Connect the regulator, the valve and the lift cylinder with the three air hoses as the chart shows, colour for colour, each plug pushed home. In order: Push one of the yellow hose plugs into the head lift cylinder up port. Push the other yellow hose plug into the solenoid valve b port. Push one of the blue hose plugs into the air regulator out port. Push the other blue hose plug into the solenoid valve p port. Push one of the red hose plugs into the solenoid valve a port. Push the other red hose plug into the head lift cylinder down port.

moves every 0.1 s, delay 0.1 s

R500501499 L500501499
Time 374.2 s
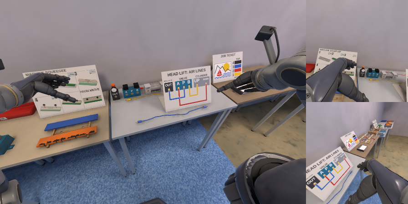C542 R575563342463578551585506552096t515488623i521606624m504606625r487607622l472604602e622570267 L422562335554565554555521419096t515512623i521394624m504394625r487393622l472396602e392607259

R500499499 L500499499
R500494499e500491501 L500494499e499491501
R500488498e500485501 L500488498e499485501
R500483498e500480501 L500483498e499480501
R500478498e500476502 L499478498e498476503
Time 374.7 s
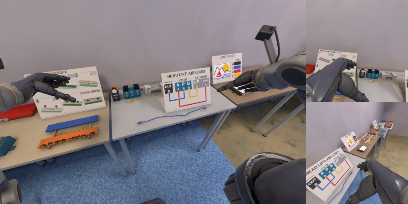C542 R575563342463578550585506552096t515488623i521606624m504606625r487607622l472604602e622571267 L422562335554565553555521419096t515512623i521394624m504394625r487393622l472396602e392608259

R500474499e500473504 L499475499e497472504
R499477499e500475503 L500478499e498475503
R499480499e500477502 L500481499e499478502
R500483499e500479501 L500482499e500480501
R500480498e500478501 L500480498e499477502
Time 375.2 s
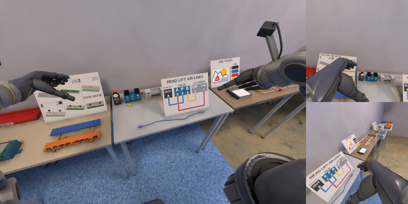C542 R575561342463578550585506552096t515488623i521606624m504606625r487607622l472604602e622570268 L422560335554565553555521419096t515512623i521394624m504394625r487393622l472396602e391606260

R500480498e500478501 L500480498e499478501
R500481499e500478501 L500481499e499478501
R499481499e500478502 L500481499e499478501
R500481499e500478502 L500481499e499478501
R500481499e500478501 L500481498e500478501
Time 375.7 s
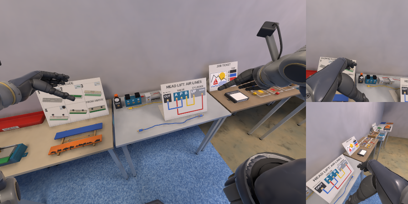C542 R575561342463578550585506552096t515488623i521606624m504606625r487607622l472604602e622570268 L422560335554565554555521419096t515512623i521394624m504394625r487393622l472396602e391607260

R500480498e500477501 L499480498e500477501
R500479498e500476501 L499479498e499476502
R500481498e500477501 L500481499e499478501
R499483499e500479501 L500483499e500480500
R499487499e500482500 L500487499e502483498
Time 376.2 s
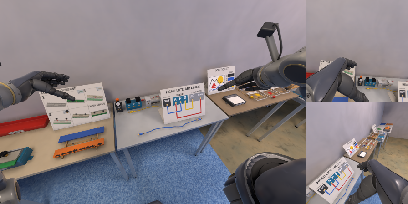C542 R575561342463578550585506552096t515488623i521606624m504606625r487607622l472604602e622570268 L422560335554565553555521419096t515512623i521394624m504394625r487393622l472396602e391607260

R500493499e500489500 L500493498
R501498498
hold
hold
hold
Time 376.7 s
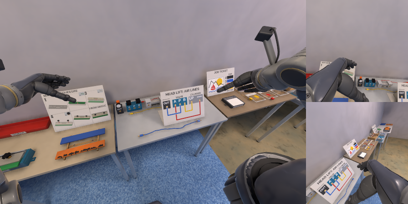C542 R575563342463578550585506552096t515488623i521606624m504606625r487607622l472604602e622570267 L422562335553565554555521419096t515512623i521394624m504394625r487393622l472396602e392607259

hold
Rm500499500
Ri498500500m500488501r500494501l500499500
Ri496500500m500457488r500467498l502482507
Ri495500500m502443464r502439474l505451500
Rm502458455r502446453l507438474
Ri498500500m502482467r504471453l505458454
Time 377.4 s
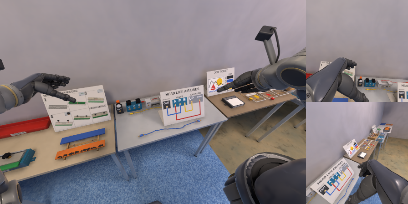C542 R575563342463578550585506552081t515488623i517606624m504562611r486568617l473581609e622570267 L422562335554565554555521419096t515512623i521394624m504394625r487393622l472396602e392607259

Rr502494474l503485462
Rm500498493r500499492l500501483
Rr500500495l501501493
R498503500501499500500t500507501i500493501m500500497r500501496 L498503498500499500500t500493501i500507501m500507500r500508500l500505503
R494508503501497500500t500512501i500489501 L494508496499497499500t500489501i500512501m500512500r500512500l500509505
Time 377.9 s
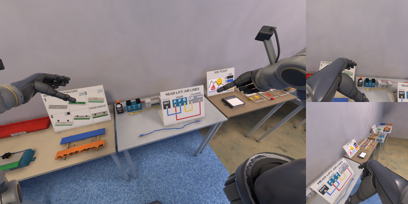C542 R575563342463578550585506552072t515488623i515605624m506543576r490540569l478539562e622570267 L422562335554565554555521419096t515512623i521394624m504394625r487393622l472396602e392607259

R490515507502495500500t500513501i500487501 L487516493498494499500t500488501i500513501m500512500r500512500l501509504
R484524513503492501500t500511497i500487491 L480525489497491498500t500488500i500511500m500512500r500512500l501510504
R478531517504489501500t500511491i500486486 L474531487496488497500t500488500i500511500m500512500r500512500l500508503
R475534519505487501500t501513483i501489484e492534504 L471535485495486496500t500488500i500510500m500512500r500512500l500513502
R474536519505487502500i501490491e491534500 L470537484495486496500t500488500i500511500m500512500r500512500l500514501
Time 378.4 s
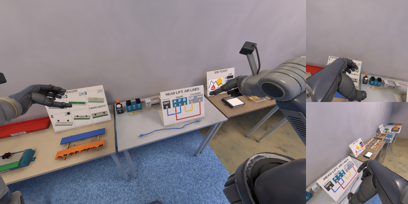C542 R568573348456576549578505563041t515507621i515583617m506544575r490541567l479539559e621581270 L414572331548566557566515427067t515494624i521413626m504412625r488412622l472409609e395615252

R474537520505486502500t500511491i501490496e488535500 L469538484495486496500t500489500i500512500m500512500r500512500
R475536519505487502500t501510497i501491499e486535500 L470537485496486496500t500490500i500512500m500512500r500512500l500509499
R476534518504488502500t501509499e486531500 L472534486496487496500t500491500i500506500m500505500r500505500l500503500
R480529516504490502500t500503498i501495498m500500499r500500499e488524500 L477529488496489496500t500497500i500504500m500505500r500504500l500504500
R487521511503493502500t499497500i500499500 L483521491498492497500t500497500l500503500
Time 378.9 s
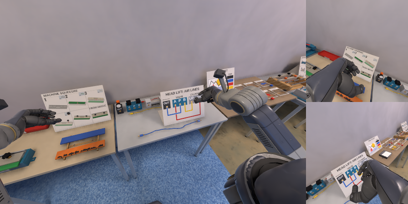C542 R555590358444571543562501579019t517522607i517569608m506544575r490541567l479539559e614600269 L399590324539567563583505444035t515479625i521430626m504429625r488429622l473426609e406628239

R493512506502496501500t500499500 L490513494499495499500t500494499i500506499m500503500
R497505501t500504499i500495499 Lt500498500i500501500m500501500
R500502499t501514496i502487494m500500497r500500497l500500498
R501501499500500500500t500501500i500500499m500500501r499500500l499500500 Li500498500
Rt500497502i499506503l500500501
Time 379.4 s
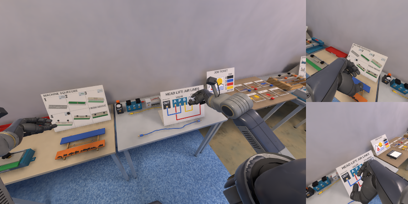C542 R550597362438568540554500584009t517529605i518562605m506544573r490540565l479539559e611605268 L392597321534568565588500453025t515473624i521433626m504433625r488432622l472430609e410631236

Ri498508504m500500502r500500502
Rt500498501
Ri500501500
R500501497 L500501497
hold
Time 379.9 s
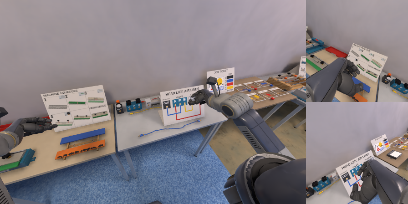C542 R550597363438568540554500584014t517526607i517567608m506543574r490540566l479539560e611605268 L392597322534568565588500453026t515474625i521433625m504433625r488432622l472430609e410631236

hold
hold
hold
B504504501
B510511502
B518520502
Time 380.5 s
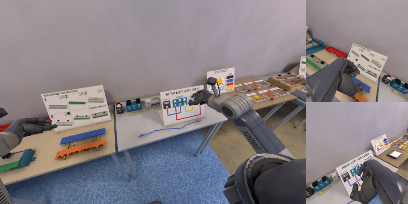C542 R550597362438568540554500584014t517526607i517568608m506543574r490540566l479539560e610606268 L392597321534568565588501453026t515474625i521433625m504433625r488432622l472430609e410631237

L494504501 B526528503
B533535505
B538540506
B541544506
B544547507
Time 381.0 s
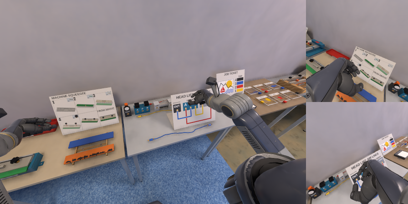C542 R549597362438568540554500584014t517526607i517568608m506543574r490540566l479539560e611605269 L391597321534568565588500453027t515474625i521433625m504433625r488432622l472430609e410631236

B544548507
B543546506
B541544506
B538540506
B533535505
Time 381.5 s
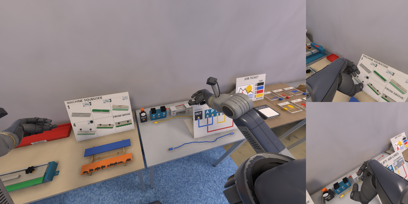C542 R550597362438568539554500584014t517526607i517568608m506543574r490540566l479539560e612605268 L392598321534568564588500453027t515474625i521433625m504433625r488432622l472430609e411631236

B527528504
L504499498 B519521503
B511513502
hold
hold
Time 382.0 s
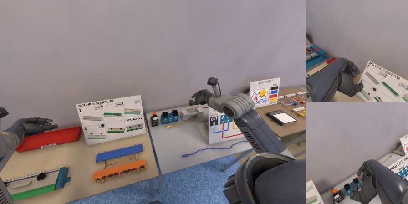C542 R552597362439568540554499584014t517526607i517568608m506543574r490540566l479539560e614606267 L394598321535568564588500453027t515474625i521433625m504433625r488432622l472430609e414631236

hold
hold
hold
hold
hold
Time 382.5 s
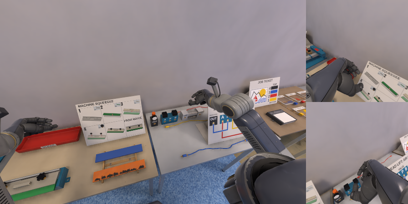C542 R550597363438568540554500584014t517526607i517568608m506543574r490540566l479539560e612606268 L393598322534568565588500453027t515474625i521433625m504433625r488432622l472430609e412631237

R504501499
hold
hold
R500508500499502499500
R499516501498504497500
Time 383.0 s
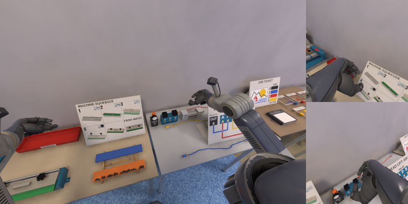C542 R551597363438568540554500584014t517526607i517568608m506543574r490540566l479539560e612606268 L393598321534568565588500453027t515474625i521433625m504433625r488432622l472430609e411631237

R497527503497507496500
R496537505496510494500e490508516
R495545506494513493500e488509520
R494547507493514492500e484510525
R493548507493514492500e482510526
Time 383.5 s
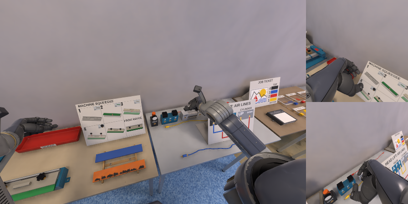C542 R549614365451576543566500575014t517526606i517568608m506543574r490540566l479539560e608610273 L393598322534568565588500453027t515474625i521433625m504433625r488432622l472430609e411631237

R494549507493513493500e480510526
R494549507492513494500e478510526
R494548507491514494500e475509527
R494548507491514494500e473508527
R494549507491514494500e472508525
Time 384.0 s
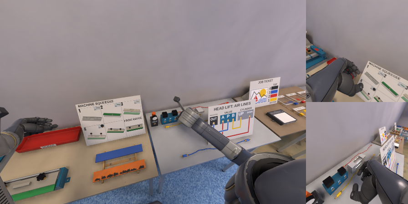C542 R545640369473587540583500556015t517526606i517568608m506543574r490540566l479539560e596617285 L393598321534568565588500453027t515474625i521433625m504433625r488432622l472430609e412631237

R493549507491514495500e470506525
R493547507491513496500e470504524
R494545506491512497500e470503522
R495540506492511497500e471501520
R497530504494509498500e477499516
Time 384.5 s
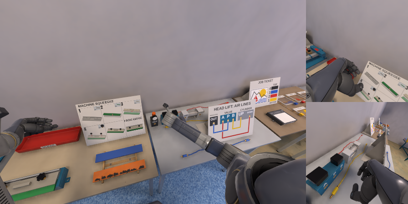C542 R542666373490595529594500533015t517526607i517568608m506543574r490540566l479539560e581620297 L393598321534568565588500453027t515474625i521433625m504433625r488432622l472430609e412631237

R499519503496506499500
R500509501
hold
R501501499
hold
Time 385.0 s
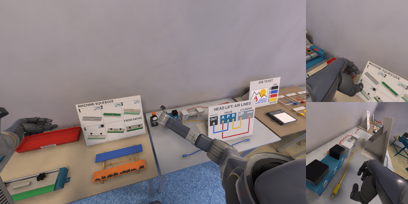C542 R541676374494597523597500524015t517526606i517568608m506543574r490540566l479539560e574620302 L393598321534568565588500453027t515474625i521433625m504433625r488432622l472430609e412631237

hold
hold
R502501500
hold
R502501500
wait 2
R499504506
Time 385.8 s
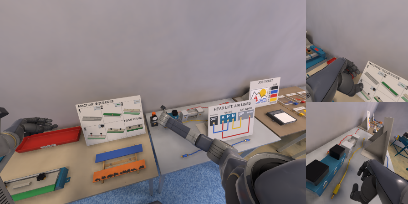C542 R541676374494597523597500525015t517526607i517568608m506543574r490540566l479539560e574620301 L393598321534568565588500453027t515474625i521433625m504433625r488432622l472430609e412631237

R497508514
R495512522
R494515526
R494516525
R496517521
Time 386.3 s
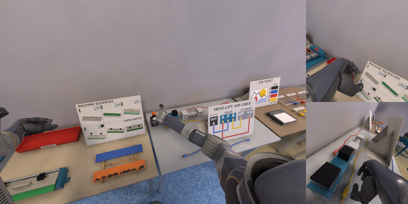C542 R539680383494597523597500525015t517526606i517568608m506543574r490540566l479539560e567618307 L393598321534568565588500453027t515474625i521433625m504433625r488432622l472430609e412631237

R498518513
R499518507
R500515502
R501511500
hold
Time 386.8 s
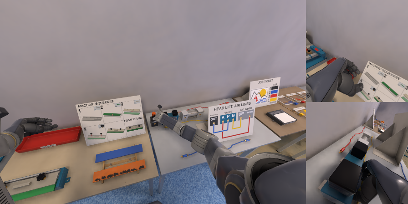C542 R537689390494597523597500525015t517526606i517568608m506543574r490540566l479539560e557616311 L393598321534568565588500453027t515474625i521433625m504433625r488432622l472430609e412631237

hold
R501501499
hold
hold
R503501495
R504501490e510502497
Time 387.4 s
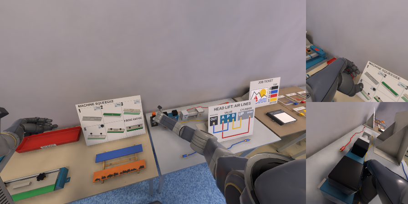C542 R537691390494597523597500525015t517526607i517568608m506543574r490540566l479539560e557616311 L393598321534568565588500453027t515474625i521433625m504433625r488432622l472430609e412631237

R505501485e514504494
R505501482
R505500482
R505497484500498501500
R504489489501493500500
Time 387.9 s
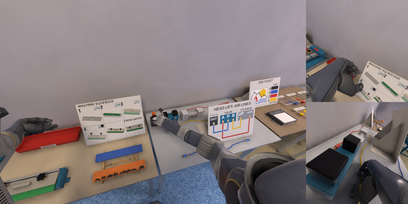C542 R539691382494597523597500525015t517526606i517568608m506543574r490540566l479539560e564619306 L393598321534568565588500453027t515474625i521433625m504433625r488432622l472430609e412631237

R503482494501489500500
R503483497501485501500
R503489496501483501500e524499488
R502492495502483501500e524499487
R502491495502482501500e523499486
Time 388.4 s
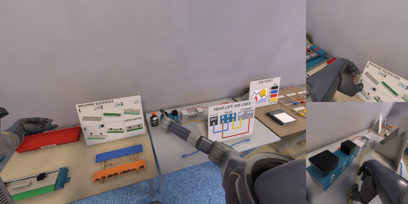C542 R540683379488597523589500545015t517526607i517568608m506543574r490540566l479539560e576621299 L393598321534568565588500453027t515474625i521433625m504433625r488432622l472430609e412631237

R502492494502482502500e522498485
R502492495502482502500
R503492495501483502500
R503493495501483502500
R502496496502482502500
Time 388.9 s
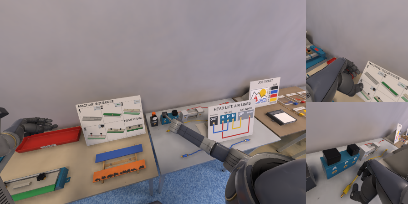C542 R540678376478595521569500572015t517526607i517568608m506543574r490540566l479539560e588620290 L393598321534568565588500453027t515474625i521433625m504433625r488432622l472430609e412631237

R502499498502482502500
R502500499501482502500e518486498
R501501499500482502500
R501501499500483502500
R502501499501483502500
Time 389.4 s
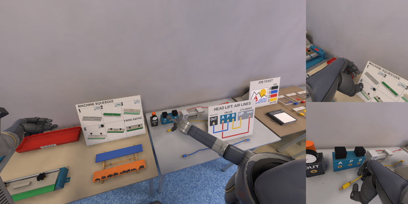C542 R540676375469594514541500591015t517526607i517568608m506543574r490540566l479539560e598615286 L393598321534568565588500453027t515474625i521433625m504433625r488432622l472430609e412631237

R502501498501482502500e516475509
R501501498500483502500
R501500499500486502500
R502500499500489502500
R502500499500494501500
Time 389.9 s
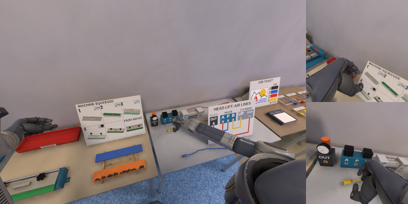C542 R539676374463593504511500599015t517526607i517568608m506543574r490540566l479539560e605603291 L393598321534568565588500453027t515474625i521433625m504433625r488432622l472430609e411631237

hold
hold
R501501500
R501503500500499500500
R497510501500496501500
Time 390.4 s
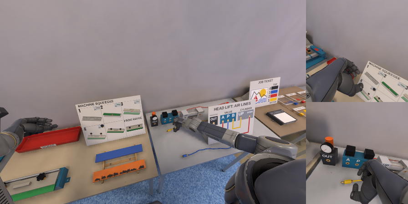C542 R539676374463593502506500600015t517526607i517568608m506543574r490540566l479539560e606599293 L393598321534568565588500453027t515474625i521433625m504433625r488432622l472430609e411631237

R493519502500493501500
R489527503500492500500
R487530503500493500500
R490524503501495500500
R495514502
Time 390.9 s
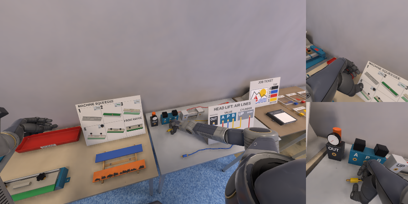C542 R534688375462593497493500600015t517526607i517568608m506543574r490540566l479539560e600598302 L393598321534568565588500453027t515474625i521433625m504433625r488432622l472430609e411631237

R499507500500500500500
hold
hold
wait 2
R501502500
R501503500
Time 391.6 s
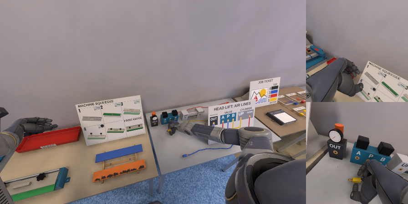C542 R533690376462593497493500600015t517526607i517568608m506543574r490540566l479539560e597599303 L393598321534568565588500453027t515474625i521433625m504433625r488432622l472430609e411631237

R501504499
R502504499
R502505500
R502506500
R501501500m500500501
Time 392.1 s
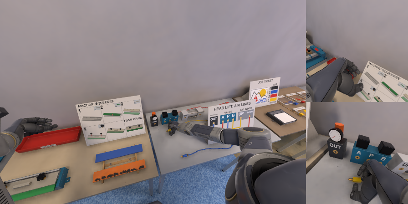C542 R533691376462593497493500600014t517526606i517567608m506543574r490540566l479539560e596599304 L393597321534568565588500453027t515474625i521433625m504433625r488432622l472430609e412631237

hold
hold
hold
hold
hold
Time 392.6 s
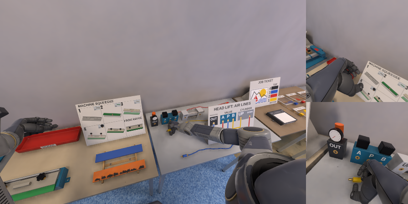C542 R533691376463593497493500600014t517526606i517568608m506543574r490540566l479539560e597599304 L393598321534568565588500453027t515474625i521433625m504433625r488432622l472430609e411631237

hold
R502503499
R502504499
R502505499
R501506500m501501501
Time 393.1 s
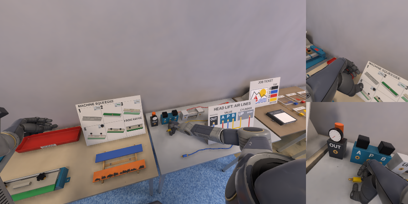C542 R533691376462593497493500600014t518526606i517568608m506543574r490540566l479539560e597600304 L393597321534568565588500453027t515474625i521433625m504433625r488432622l472430609e412631237

R501507500
R502501500m500501501
hold
hold
hold
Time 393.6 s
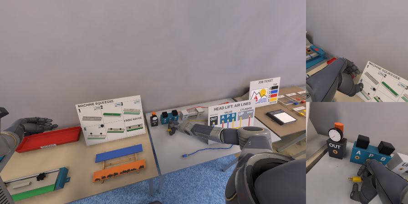C542 R533691376463593497493500600015t517526606i517567608m506544575r490540566l479539560e597599304 L393598321534568565588500453027t515474625i521433625m504433625r488432622l472430609e412631237

Rm500499500
hold
R501502499t500505500i500495500
hold
Ri500495500
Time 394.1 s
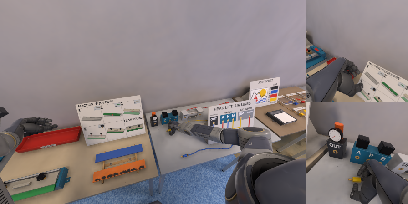C542 R533691376463593497493500600011t517528606i517565608m506543574r490540566l479539560e597599304 L393597321534568565588500453027t515474625i521433625m504433625r488432622l472430609e411631237

Ri501495500
Ri501495500
Rt500502500i501495500
Rt500501499i500498499
Rt501511495i502490494m500500498r500500498l500500498
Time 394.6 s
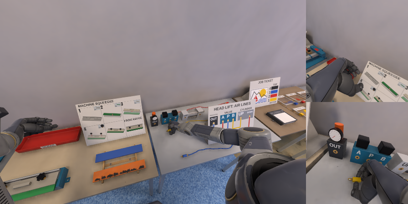C542 R533691376463593497493500600005t517531606i519559608m506543574r490540566l479539560e597600304 L393598321534568565588500453027t515474625i521433625m504433625r488432622l472430609e411631237

Rt502519490i503482488m500500497r500500497
Rt503522487i504480486m500500497l501500497
Rt502517491i502485491m500500497r500500497l501501497
Rt502514493i502487494m500500497r500500497
Rt501510495i501491496m500500497r500500497l500500498
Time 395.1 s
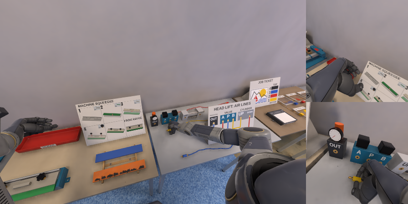C542 R533691376463593497493500600002t518534606i519557606m506543570r490540562l479540556e597600304 L393598321534568565588500453027t515474625i521433625m504433625r488432622l472430609e411631237

R501501500i502490495m500500497r500500497l500500498
Rm500500497l500500498
R501498500m500500497r500501497l500501498
R501491499500501501500
R499480498500502502500m500501498l500501498
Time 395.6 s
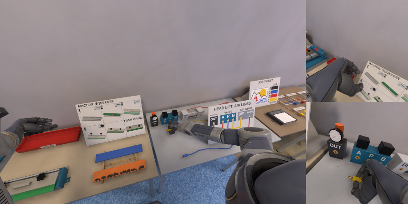C542 R533691376463593497493500600002t518534606i518558607m507543566r490541559l479540553e597599303 L393598321534568565588500453027t515474625i521433625m504433625r488432622l472430609e411631237

R497466496500503503500m500501498r499501498
R495456494500505505500
R493451492500507506500t500511494i502489494m500501499r499501499l500501499e516498480
R491449491500508507500t501514492i503486492r500502499e513499482
R491448491500509508500t501517490i503484490e511500484
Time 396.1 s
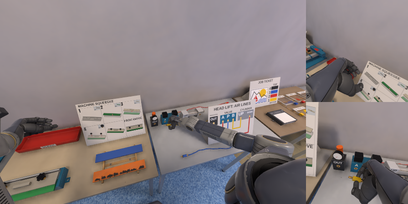C542 R529668373455589501502500600003t518534606i518557607m507545563r490542556l478542551e605600294 L393598321534568565588500453027t515474625i521433625m504433625r488432622l472430609e411631237

R491449490500509508500t502519489i504482489r500501500e508501487
R490449490501509508500t502521487i504480487e505501490
R490449491501508508500t502523485i504478484e504499494
R491450491501508508500i505479485e502499498
R491450490502509508500t503522485e500498502
